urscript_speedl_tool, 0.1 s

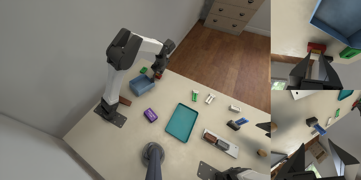R 556 515 145, -7 65 76, -77 -52 37, 75. L 156 602 559, 22 91 34, -83 -1 56, 29. Camera 635, 0 82 57, 100 0 0

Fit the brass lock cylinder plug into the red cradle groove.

speedl(in_tool([0.000, 0.000, 0.000, 0.00, 0.00, 0.00]), a=5) # right
rq_move(0) # right
speedl(in_tool([0.000, 0.000, 0.000, 0.00, 0.00, 0.00]), a=5) # left
rq_move(162) # left
